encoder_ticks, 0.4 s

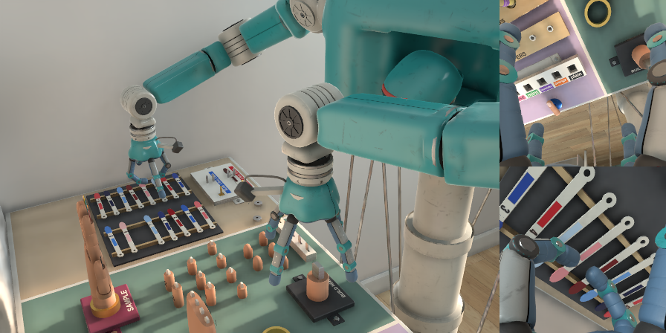R joints -23 63 7 86 66 -73 5, 211 -651 43, -1 0 -100, 95 -32 0, 13, tips 0 -13 111, 93 0 111, 0 14 112, -96 0 109. L joints 85 14 -81 94 -97 82 6, 350 -46 211, 0 0 -100, 0 -100 0, 126, tips 0 73 123, 73 0 123, 0 -73 123, -73 0 123. Torso joints 574. Base. Camera 817 310 666, -62 -62 -47, -69 72 -4
1785,2761,2128,3028,2799,1219,2101,13,0,-13,111,93,0,111,0,14,112,-96,0,109,3013,2208,1124,3113,949,2984,2115,126,0,73,123,73,0,123,0,-73,123,-73,0,123,574,0,0,2048

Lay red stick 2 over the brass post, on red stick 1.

1925,2741,2063,2873,2791,1219,2032,13,0,-12,111,96,0,108,0,13,112,-95,0,109,3013,2208,1124,3114,949,2984,2116,126,0,73,123,73,0,123,0,-73,123,-73,0,123,574,0,0,2048
